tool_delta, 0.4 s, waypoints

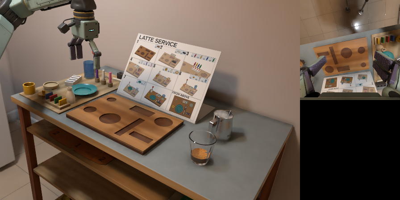R -199 304 896, 0 100 0, -67 0 74, 120. Base. Camera 546, 2 43 90, 100 -6 0

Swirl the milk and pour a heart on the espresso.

R500500500 B552429549
